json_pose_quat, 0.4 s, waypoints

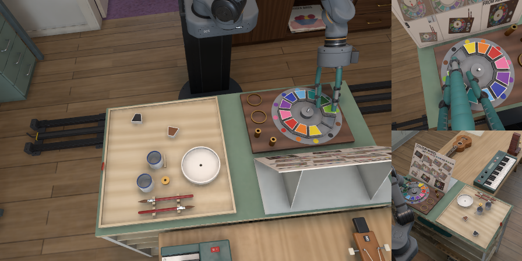R 556 361 77, 61 -2 -79, 37 -88 31, 54. Base. Camera 1062 -107 880, -50 -1 -87, 10 99 -7
{"arm": {"position": [0.556, 0.361, 0.077], "rotation": [0.088, 0.918, 0.230, 0.312], "gripper": 0.054}, "base": [0.000, 0.000, 0.000]}

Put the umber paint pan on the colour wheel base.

{"arm": {"position": [0.553, 0.281, 0.116], "rotation": [0.070, 0.968, 0.183, 0.157]}}
